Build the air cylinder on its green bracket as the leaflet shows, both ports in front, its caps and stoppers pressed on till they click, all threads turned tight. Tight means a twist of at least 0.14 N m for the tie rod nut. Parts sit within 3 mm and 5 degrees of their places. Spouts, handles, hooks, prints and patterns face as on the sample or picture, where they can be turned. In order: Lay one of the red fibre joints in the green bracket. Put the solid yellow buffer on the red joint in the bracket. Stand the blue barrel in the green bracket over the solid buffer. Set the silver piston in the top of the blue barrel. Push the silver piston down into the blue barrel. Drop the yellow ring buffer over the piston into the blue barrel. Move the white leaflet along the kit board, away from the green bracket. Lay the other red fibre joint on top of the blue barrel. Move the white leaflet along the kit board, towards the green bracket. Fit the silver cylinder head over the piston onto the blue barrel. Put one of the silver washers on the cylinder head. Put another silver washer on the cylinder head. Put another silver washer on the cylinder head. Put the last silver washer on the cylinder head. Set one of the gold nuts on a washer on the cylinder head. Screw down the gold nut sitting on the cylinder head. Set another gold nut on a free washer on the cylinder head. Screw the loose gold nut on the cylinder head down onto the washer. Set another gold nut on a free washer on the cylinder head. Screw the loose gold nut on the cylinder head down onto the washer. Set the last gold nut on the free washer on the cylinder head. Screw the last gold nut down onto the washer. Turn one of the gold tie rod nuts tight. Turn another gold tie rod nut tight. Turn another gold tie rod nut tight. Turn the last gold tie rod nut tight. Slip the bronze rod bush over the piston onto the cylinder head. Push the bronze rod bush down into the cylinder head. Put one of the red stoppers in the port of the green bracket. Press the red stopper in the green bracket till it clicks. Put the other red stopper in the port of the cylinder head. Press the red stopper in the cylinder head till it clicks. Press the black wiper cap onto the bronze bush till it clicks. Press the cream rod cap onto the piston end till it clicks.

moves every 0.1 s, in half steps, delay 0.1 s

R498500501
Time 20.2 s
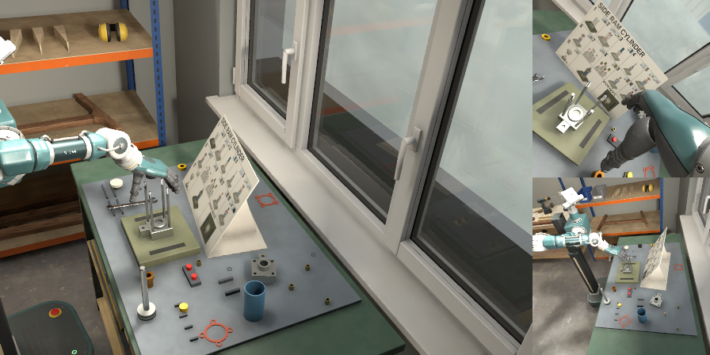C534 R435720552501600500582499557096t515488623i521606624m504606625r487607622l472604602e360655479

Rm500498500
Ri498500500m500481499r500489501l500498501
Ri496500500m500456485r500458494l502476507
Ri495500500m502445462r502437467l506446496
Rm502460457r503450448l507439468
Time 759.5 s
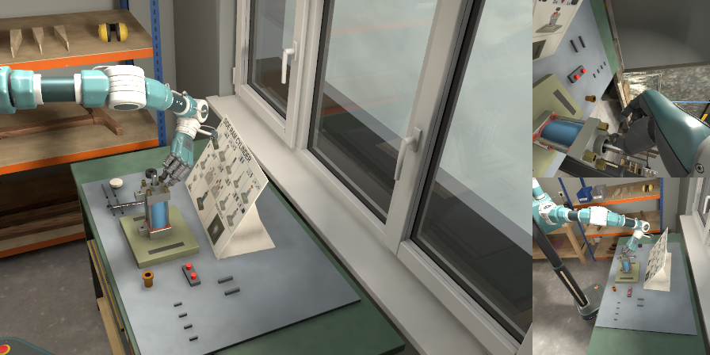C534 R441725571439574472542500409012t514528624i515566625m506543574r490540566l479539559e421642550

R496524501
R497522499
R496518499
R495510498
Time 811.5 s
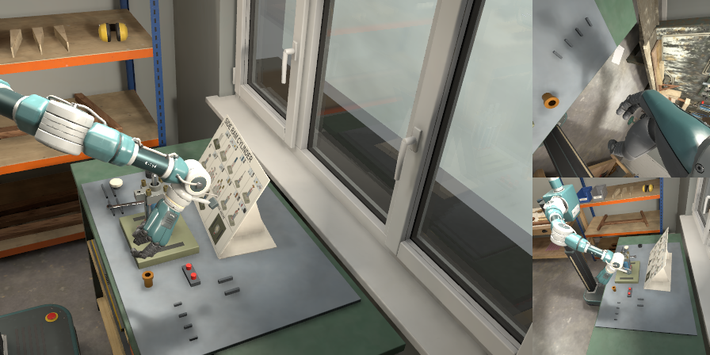C534 R433729509424560523508544411046t515516624i524578625m506577625r490540566l479539559e401642497

R497514510516466497500e492512488
R498512511518466496500
R495512510518466496500
R495512510518466496500
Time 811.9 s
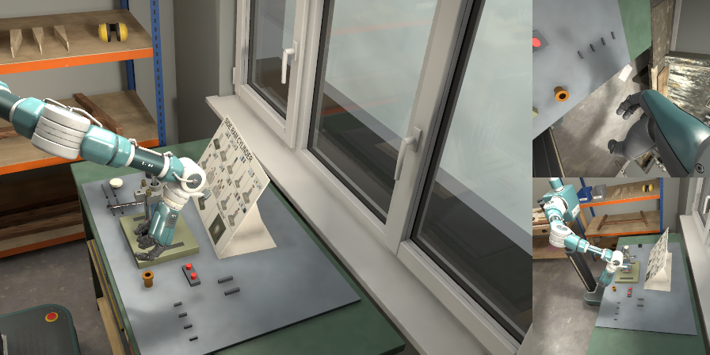C534 R433732510421560511530554421046t515516624i524578625m506577625r490540566l479539559e399643495

R496512512516466497500
R497512510516466497500
R497512510516466497500
R495512510518468496500
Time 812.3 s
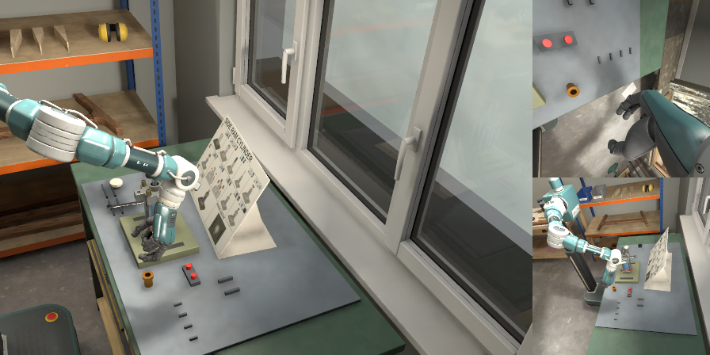C534 R433735511421562499549561438046t515516624i524578625m506577625r490540566l479539559e398643492

R495512510518468496500
R495512510518466496500
R495512510516466497500
R495512510516466497500
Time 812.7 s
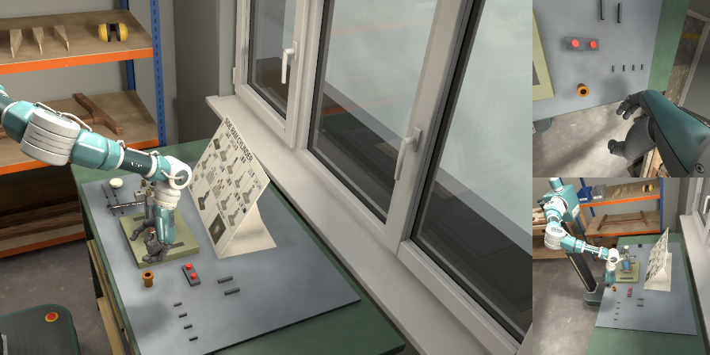C534 R433738513425565488564566460046t515516624i524578625m506577625r490540566l479539559e396643489

R495512510518466496500
R494512508518466496500e492500488
R495512510518468496500e492498490
R495512510516468497500e492502490
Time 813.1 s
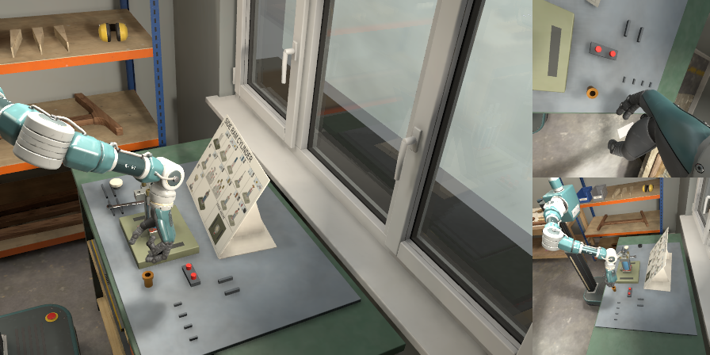C534 R433741514431569477572567485046t515516624i524578625m506577625r490540566l479539559e394643487

R494512508516466497500e492504490
R494512508518466496500
R494512508518466496500
R493512509518466496500
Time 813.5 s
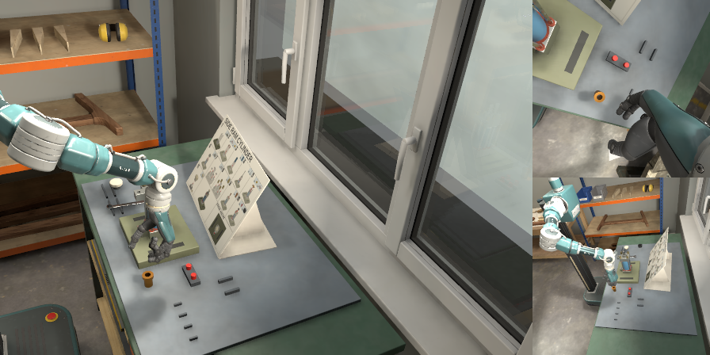C534 R433744516440574470575566511046t515516624i524578625m506577625r490540566l479539559e391644484

R493510511516466497500
R494512508516466497500
R494512508518466496500
R494512508518466496500
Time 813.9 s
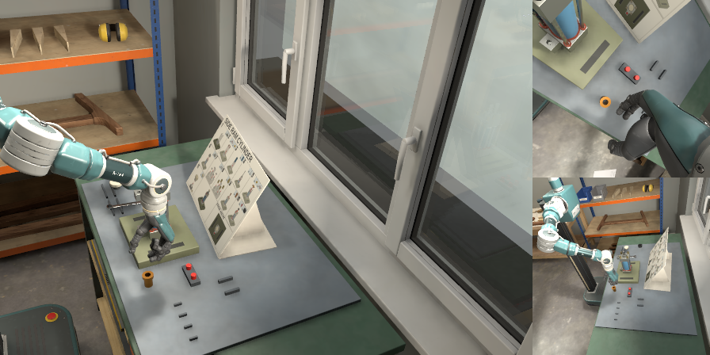C534 R433747517450579465570561537046t515516624i524578625m506577625r490540566l479539559e389645481

R494512508518468498500
R494512506516468498500
R494510506516466497500
R492512507518466496500
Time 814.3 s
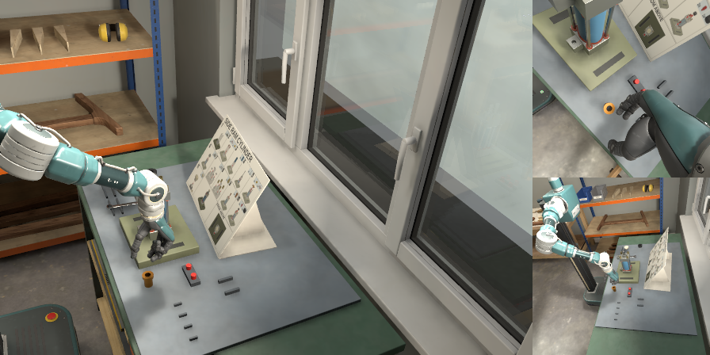C534 R433750518460585464560553560046t515516624i524578625m506577625r490540566l479539559e387646480

R493512509518466496500
R494512506518466496500
R496512506518466496500e501506502
R494512506516466497500
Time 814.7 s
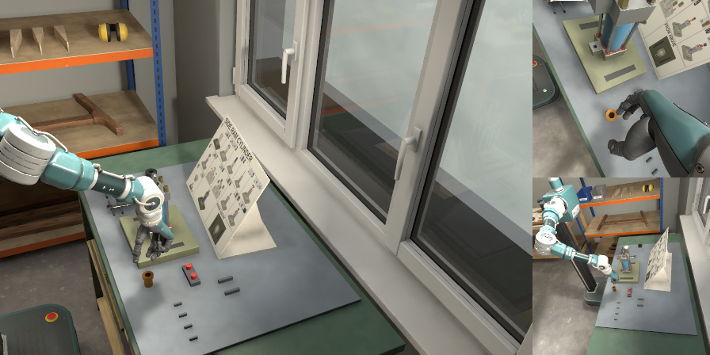C534 R433753520472590467544543579046t515516624i524578625m506577625r490540566l479539559e386648479

R494512508516466497500
R494512506518466496500
R494512506518466498500
R494512506516466498500
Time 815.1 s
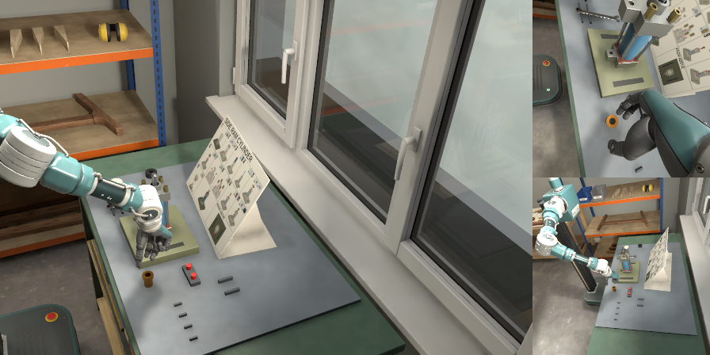C534 R433756521482594472524532592046t515516624i524578625m506577625r490540566l479539559e386650479

R494512508516464497500
R494512506518464496500
R495512504518466496500
R496512506518466496500
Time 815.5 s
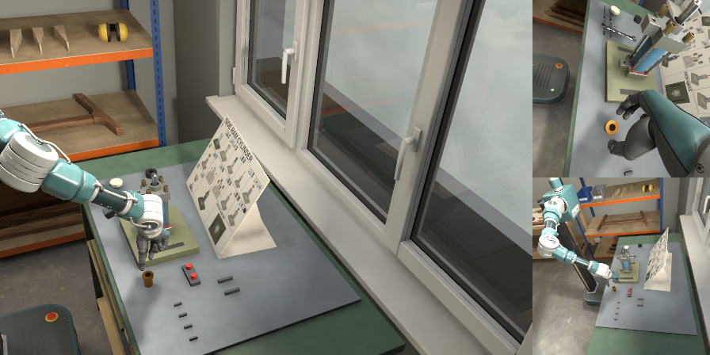C534 R433759523490598480500520598046t515516624i524578625m506577625r490540566l479539559e386654481

R496512508518466496500
R496512508516466497500
R496512506516466497500e514520521
R496510506516468497500
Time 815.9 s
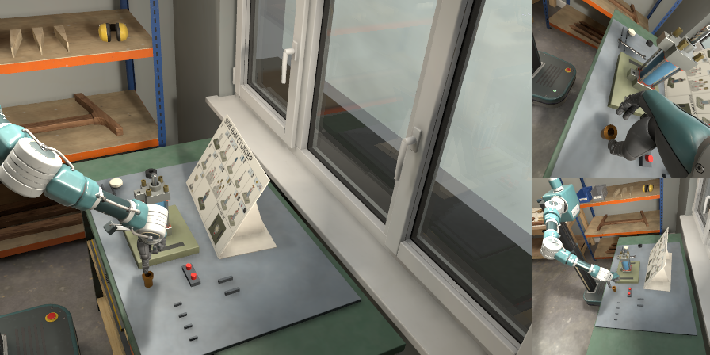C534 R432762524497599490476509597046t515516624i524578625m506577625r490540566l479539559e388658483

R498508505514472497500
R495506504510478499500
R494504502506486498500
R497502503504494499500
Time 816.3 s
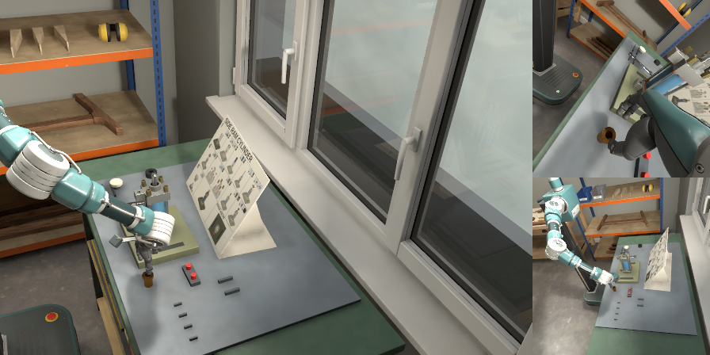C534 R432763525499600499459501591046t515516624i524578625m506577625r490540566l479539559e389661486

hold
hold
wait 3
R497498499
R499498498
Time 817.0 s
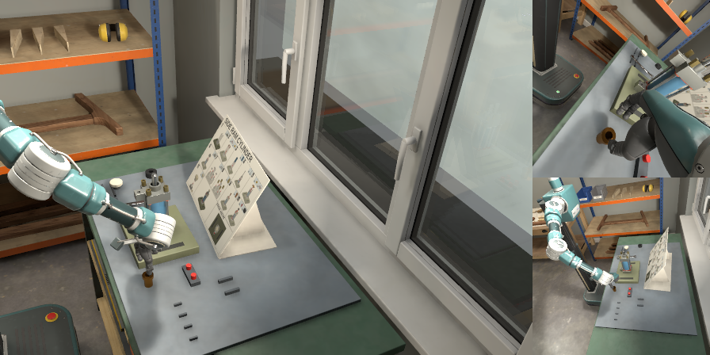C534 R432764525500600500458500591046t515516624i524578625m506577625r490540566l479539559e389662486

hold
hold
hold
R498508494499498498500
R500518489
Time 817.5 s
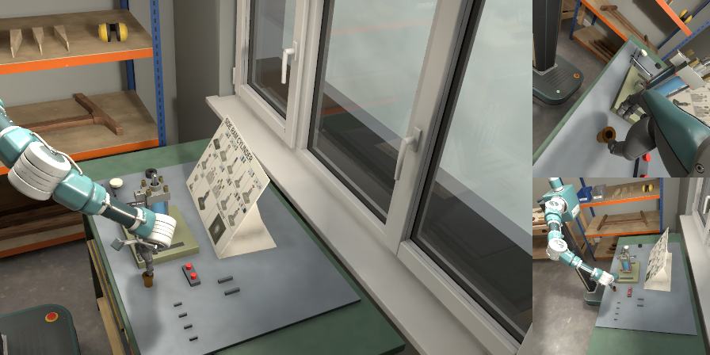C534 R433764525500600500458500591046t515516624i524578625m506577625r490540566l479539559e389662487

R501526491
R501526496
R497524499
R497518499
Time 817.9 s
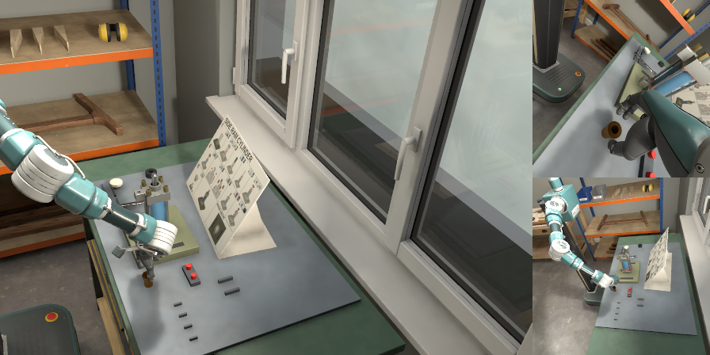C534 R433770523500600500457500590046t515516624i524578625m506577625r490540566l479539559e390666490

R498510501
hold
hold
hold
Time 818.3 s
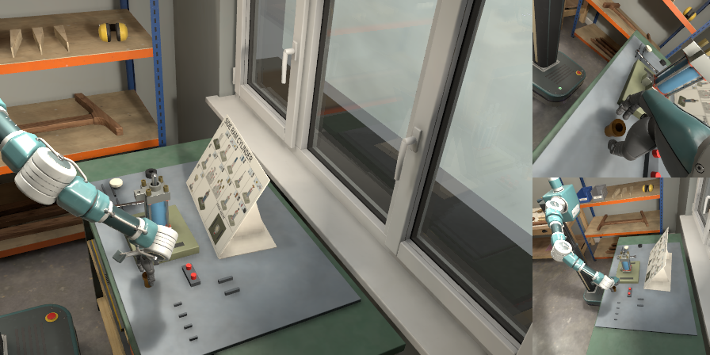C534 R433772523500600500457500590046t515516624i524578625m506577625r490540566l479539559e390668491

Rt500505500i500495500m501495500
R496498501
Rt500505500i500495500m500495500
Rt500504500i500495500m500495500
Rt500504500i500495500m500495500
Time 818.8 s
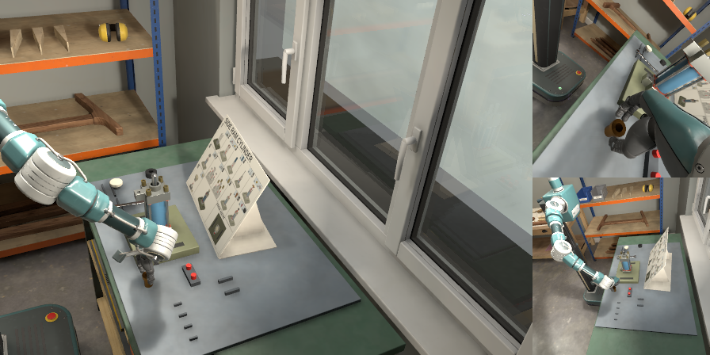C534 R433772523500600500457500590034t515522625i524571625m506571625r490540566l479539559e390668490

Rt500504500i500495500m500495500
Rt500505500i500495500m500495500
Rt500501500i500495500m500495500
Ri500494500m500499500
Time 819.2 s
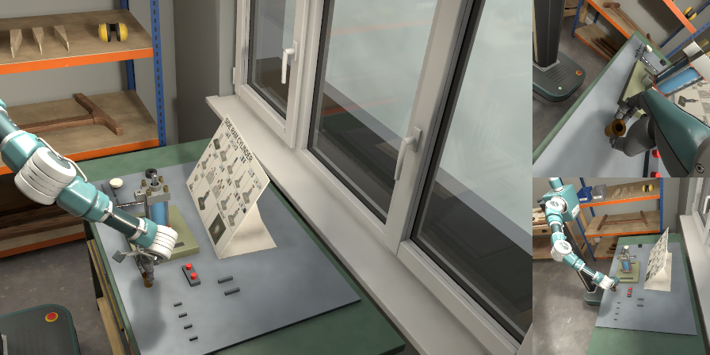C534 R433772523500600500457500590026t515525625i524566626m506566626r490540566l479539559e390668490

Rt500507498i500498499m500498498
Rt501514497i499497499m500496498r500500497l500500498
Rt502516496i499496498m500495498l501500497
Rt501511498r500500497
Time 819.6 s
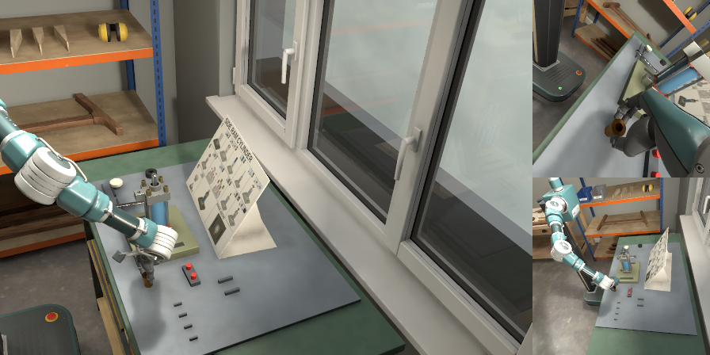C534 R433772523500600500457500590024t515526624i524566626m507565625r490540564l479539558e390668490

Rr500500497l501501497
Rr500500497
Rt501511497r500500497l500500498
Rr500500497l500500498
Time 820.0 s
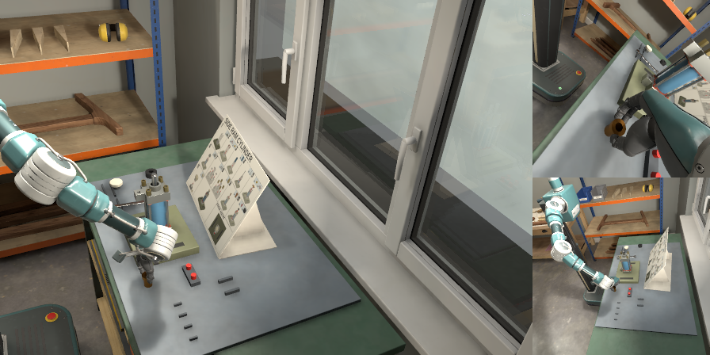C534 R433772523500600500457500590024t515526624i524565625m507565625r490540560l479540555e390668490

R498490501t501512497l500500498
R496474501i499494498r500501497l500501498
R497456503m499494498l500501498
R496440508t502512497
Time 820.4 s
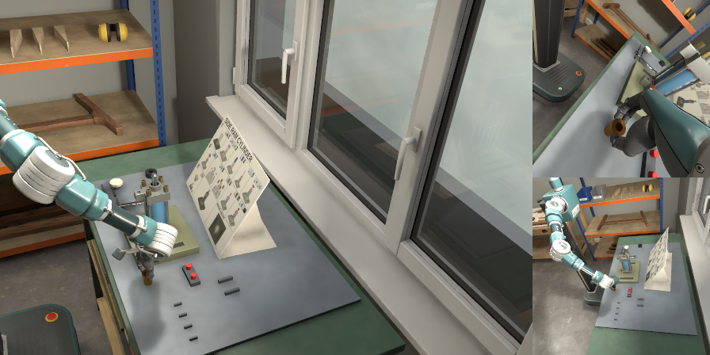C534 R433767523500600500457500590024t515526624i524565625m506565625r491541557l479541552e389665488

R497424516t502513497i499493499r499501499l500501499e495452474
R495408529t502515496i499493498m500494498
R496398537r499502499
R495394540497500499500i499492498
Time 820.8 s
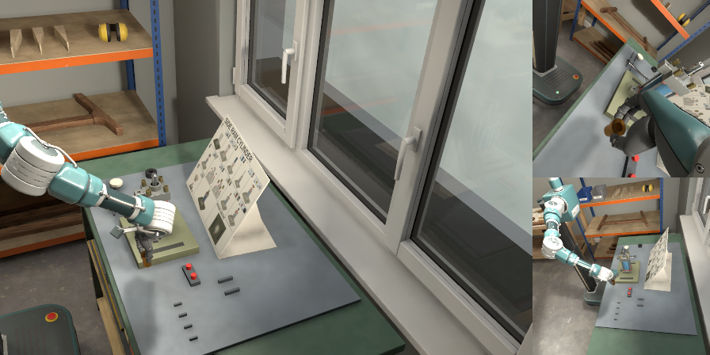C534 R433750528501600500457500590024t516527624i524566625m506565625r490542556l478542551e387654481

R495396540t501514497
R497398546500500500500
R496402554
R495408565e508476504
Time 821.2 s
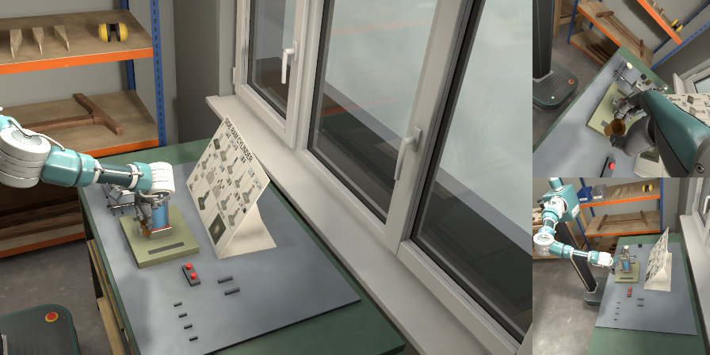C534 R433729538501600499457501590024t515527624i524566626m506565625r490543556l478542551e385647478

R494416574e517476513
R495424582
R492432587
R494438591
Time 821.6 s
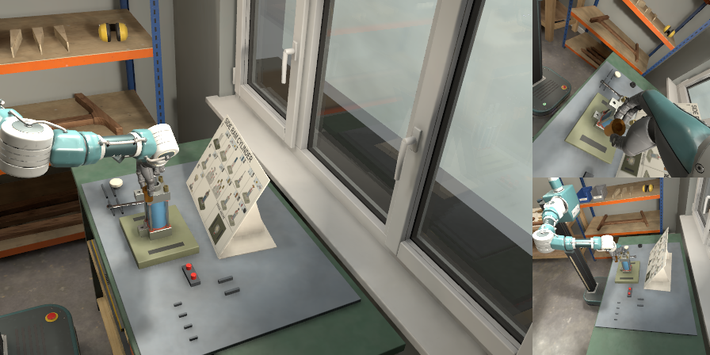C534 R432713554500600500457501590024t515527624i524566626m506565625r490543556l478542551e389643481

R494446591
R492454587
R493472570
R495500546
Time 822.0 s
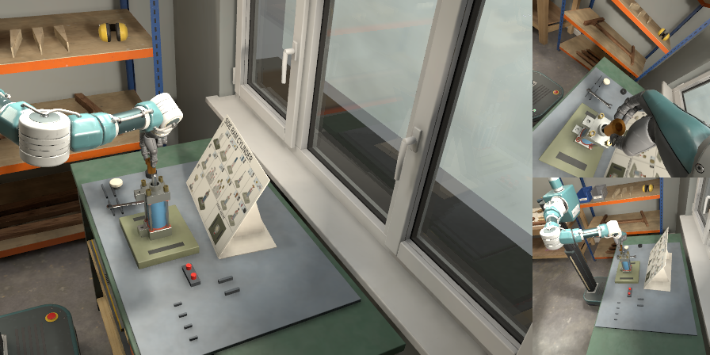C534 R432704572500600500456500590024t515527624i524566626m506565625r490543556l478542551e396642490

R496512525
R497510510
hold
hold
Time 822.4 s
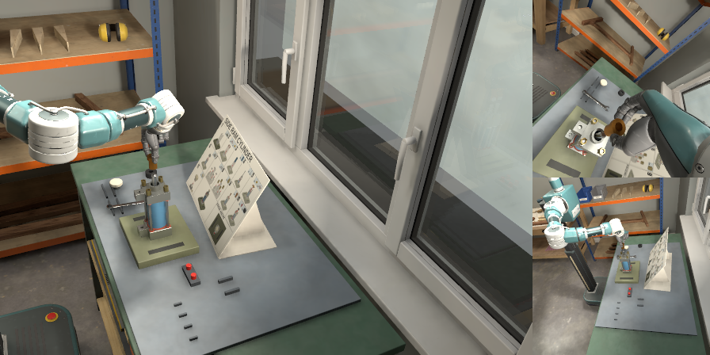C534 R432706575500600500457500590024t515527624i524566626m506565625r490543556l478542551e397643492

R496498501499500498500
hold
hold
R497506499
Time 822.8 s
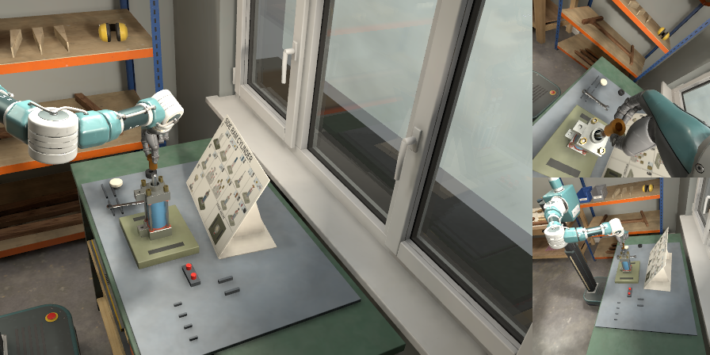C534 R432706575501600500457501590024t515527624i524566626m506565625r490543556l478542551e397643492

R498514494503502501500t500514496
R500516494
R500512494503502501500
R497508499502500499500
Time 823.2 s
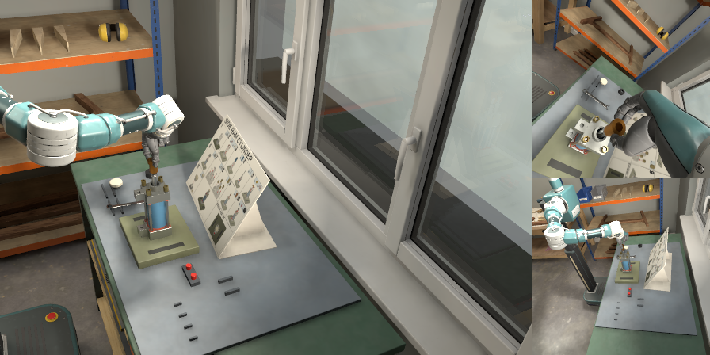C534 R432709574500600501458499591023t515527624i524565626m506565625r490543556l478542551e397644491

hold
hold
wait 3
R496500501
R498504501
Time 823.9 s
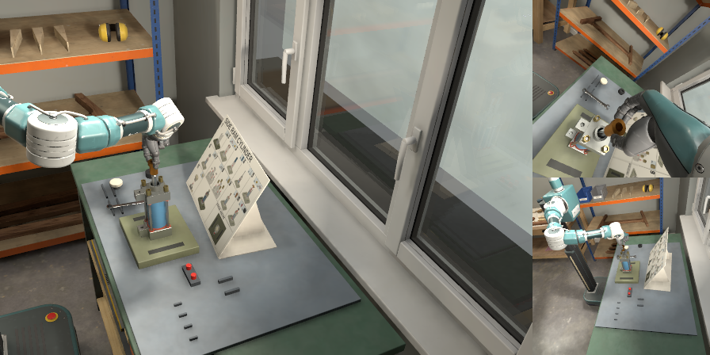C534 R432709574500600502458499591023t514527624i524565625m506565625r490543556l478542551e397645491

R496508501e504496505
R496508501
R496506501
R496506501
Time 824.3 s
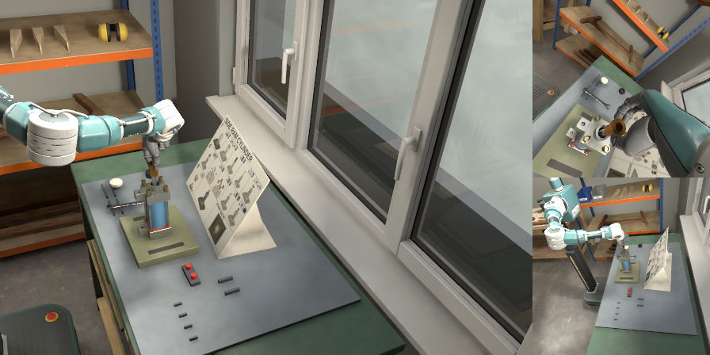C534 R432711574500600501458499591023t514527624i524565625m506565625r490543556l478542551e397644491

hold
R498500501
hold
Rt502514496i498491497
R496500501
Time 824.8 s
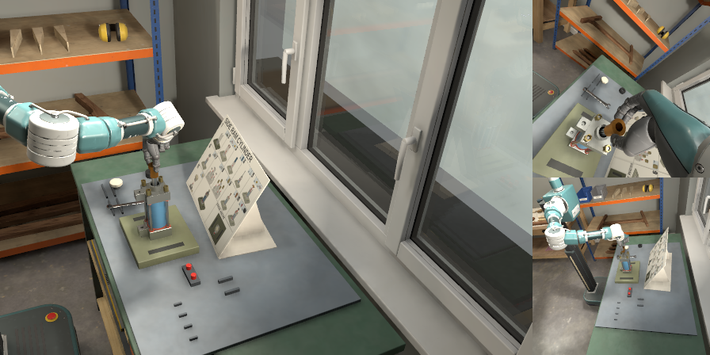C534 R433712574500600501458499591023t514527624i524565625m506565625r490543556l478542551e397645491

R495512504
R495524504
R495528504
R495526504
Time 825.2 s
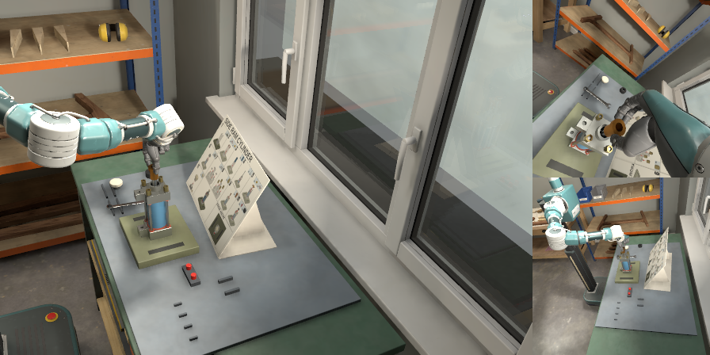C534 R432715574500600501458499591023t515526624i524565625m506565625r490543556l478542551e397646492

R495516504
hold
hold
hold
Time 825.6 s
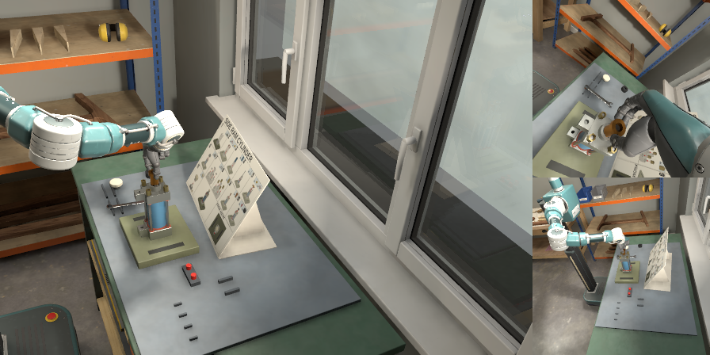C534 R432719574500600501458499591024t515526624i524565625m506564625r490543556l478542551e398647493

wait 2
R499500503
R499504503
R497506503
R496508501
